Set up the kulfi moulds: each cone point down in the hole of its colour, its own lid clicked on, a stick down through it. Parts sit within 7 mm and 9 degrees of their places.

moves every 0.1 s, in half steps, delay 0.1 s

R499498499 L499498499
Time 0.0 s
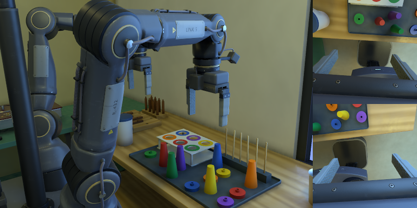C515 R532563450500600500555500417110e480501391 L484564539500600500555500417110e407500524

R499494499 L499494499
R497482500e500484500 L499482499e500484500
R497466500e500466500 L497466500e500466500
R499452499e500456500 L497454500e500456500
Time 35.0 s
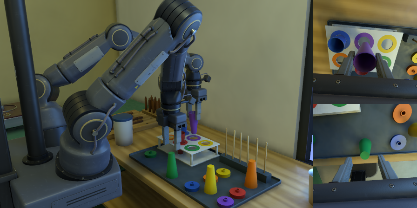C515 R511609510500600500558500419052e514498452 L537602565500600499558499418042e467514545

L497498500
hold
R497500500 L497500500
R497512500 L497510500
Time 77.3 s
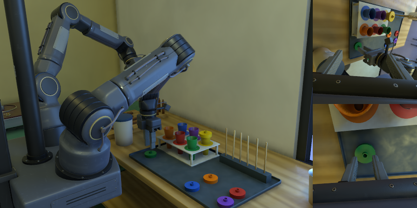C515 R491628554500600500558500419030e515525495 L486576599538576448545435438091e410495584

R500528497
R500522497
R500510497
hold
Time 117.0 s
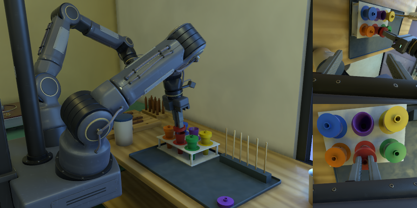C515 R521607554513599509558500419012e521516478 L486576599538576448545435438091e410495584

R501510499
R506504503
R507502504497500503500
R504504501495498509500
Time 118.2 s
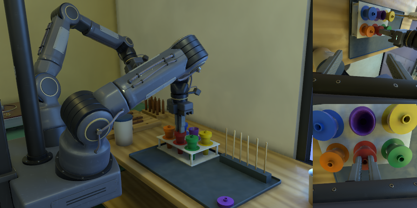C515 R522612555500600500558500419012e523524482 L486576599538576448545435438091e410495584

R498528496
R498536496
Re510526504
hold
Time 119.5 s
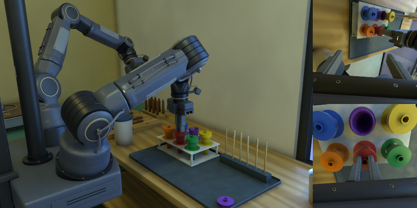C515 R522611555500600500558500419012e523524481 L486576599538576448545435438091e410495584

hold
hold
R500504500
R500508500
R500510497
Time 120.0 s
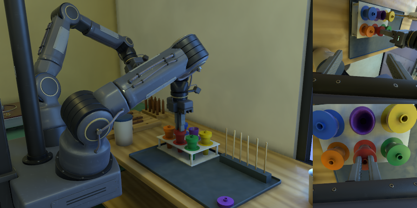C515 R522611555500600500558500419012e523524481 L486576599538576448545435438091e410495584

R500508497500500500518
R500506497
hold
hold
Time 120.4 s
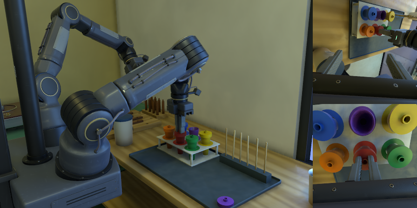C515 R522612555500600500558500419019e524524482 L486576599538576448545435438091e410495584

R500498497
R500484494
R501468487
R511466459
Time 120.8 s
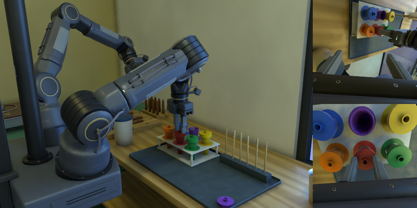C515 R522610554500600500558500419030e523522480 L486576599538576448545435438091e410495584

R522476425e514472431
R529494404e518476416
R530510397e516482414
R531516395e512484416
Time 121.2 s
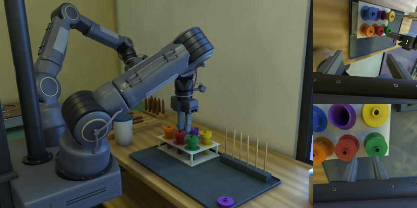C515 R526607541500600500558500419030e526517468 L486576599538576448545435438091e410495584

R531518395e505486418
R531518393e501486419
R531518395e495488422
R531518395e491490424
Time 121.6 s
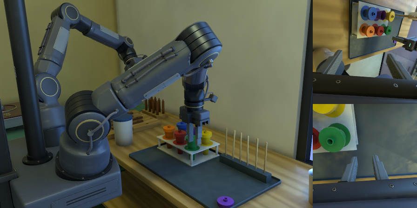C515 R533611518500600500558500419030e527514449 L486576599538576448545435438091e410495584

R531518395e488492424
R531516395e486492430
R531518395e482492431
R531518395e482496434
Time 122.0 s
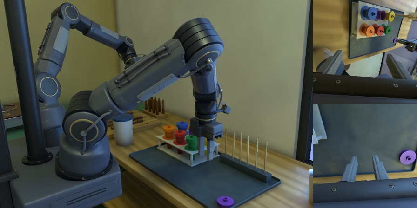C515 R540615495500600500558500419030e524511433 L486575599538576448545435438091e410495584

R530518397e481498439
R528524398e482504443
R526530407
R519532438
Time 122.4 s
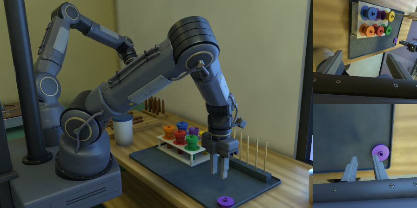C515 R547620472500600500558500419030e519511418 L486576599538576448545435438091e410495584

R509530467
R502516489
hold
hold
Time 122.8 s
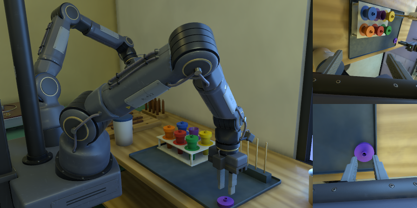C515 R550625464500600500558500419030e519513414 L486576599538576448545435438091e410495584

hold
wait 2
R497498503
hold
R497500500
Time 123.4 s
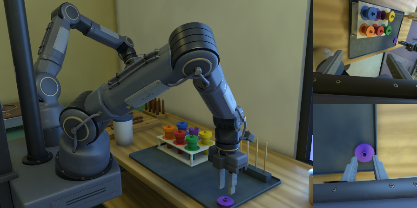C515 R550625464500600500558500419030e519513415 L486576599538576448545435438091e410495584

hold
hold
R499510499
R497522500
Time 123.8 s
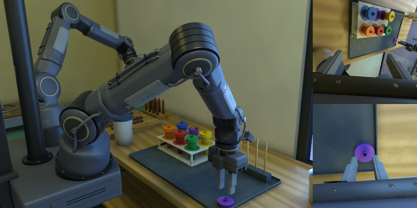C515 R550626464500600500558500419030e519513415 L486576599538576448545435438091e410495584

R497530500
R499530499
R499528499
R497520500
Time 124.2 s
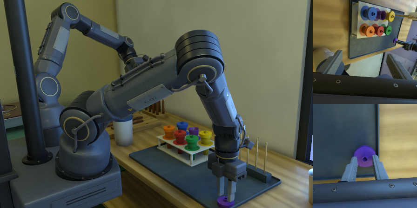C515 R549632464500600500558500419030e522517416 L486576599538576448545435438091e410495584

R497510500
hold
hold
R499500499500500500470
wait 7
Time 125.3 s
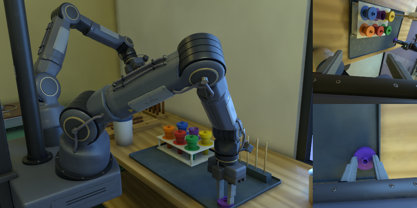C515 R549634464500600500558500419030e523519416 L486576599538576448545435438091e410495584

hold
hold
hold
hold
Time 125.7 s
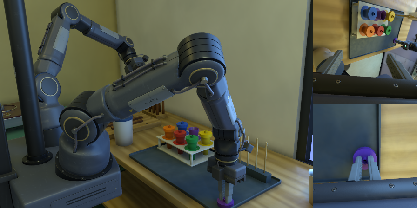C515 R549634464500600500558500419012e523519416 L486576599538576448545435438091e410495584

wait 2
R500486500
R500466500
R499436501e473464488
R496412504e463452487
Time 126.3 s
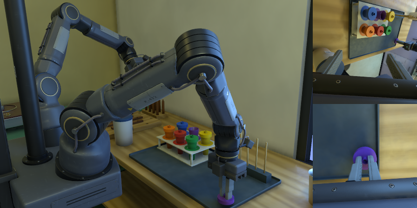C515 R550629464500600500558500419012e522516416 L486576599538576448545435438091e410495584

R494404521501500499500e463450499
R492410544
R489430571501500499500
R488456590503500497500
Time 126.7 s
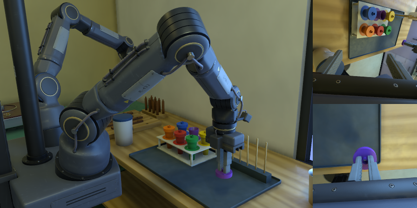C515 R548610471501600501558500419012e514506416 L486576599538576448545435438091e410495584

R486478601503500497500
R484490603503500497500e533518555
R484494603504500496500e534520561
R484494603504500496500e530518565
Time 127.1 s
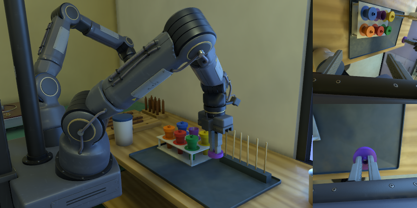C515 R546606493503600502558500419012e519506427 L486576599538576448545435438091e410495584

R484492605504500496500e527520574
R484492605504500496500e522522577
R484492603504500496500e516522577
R483492604504500496500e513524583
